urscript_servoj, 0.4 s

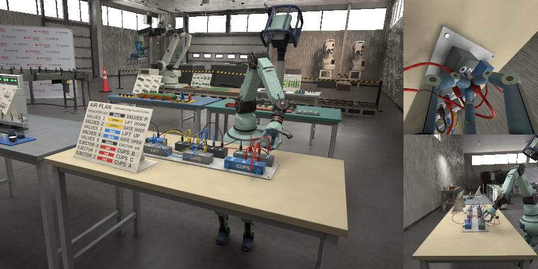R joints -40 23 109 -82 32 107, 502 283 84, 66 -4 -75, 75 3 66, 9, tips 0 -10 130, 13 5 133, -13 5 133. Torso joints 218. Base. Camera 1882 532 510, -88 -39 -25, -41 91 3
servoj([-0.6896, 0.3998, 1.9111, -1.4343, 0.5645, 1.8639])
rq_move(238)
set_thumb([0.000, -0.010, 0.130])
set_index([0.013, 0.005, 0.133])
set_middle([-0.013, 0.005, 0.133])
set_torso([0.218])
set_base([0.000, 0.000, 0.0000])

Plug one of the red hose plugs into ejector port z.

servoj([-0.6890, 0.3953, 1.9189, -1.4366, 0.5583, 1.8648])
rq_move(255)
set_index([0.005, 0.003, 0.129])
set_middle([-0.007, 0.003, 0.129])
